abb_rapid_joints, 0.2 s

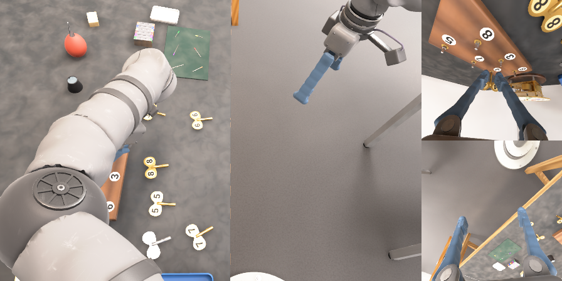R joints 91 35 -87 93 128 -114 71, 562 -162 190, 0 0 -100, -41 91 0, 124. L joints 89 25 -118 67 -144 122 -75, 589 358 62, -18 63 -75, -97 -25 2, 15. Camera 275 297 702, 39 -29 -87, -40 -91 13
T_ROB_R: MoveAbsJ [90.7,35.0,-87.4,92.5,128.2,-113.8,70.5], vmax, fine, tool0;
T_ROB_R: g_MoveTo 124.0;
T_ROB_L: MoveAbsJ [88.6,24.7,-117.8,66.9,-143.7,122.4,-74.6], vmax, fine, tool0;
T_ROB_L: g_MoveTo 15.0;

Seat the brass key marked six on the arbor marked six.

T_ROB_L: MoveAbsJ [89.2,25.0,-112.6,69.7,-140.4,118.5,-76.2], vmax, fine, tool0;
T_ROB_L: g_MoveTo 0.0;
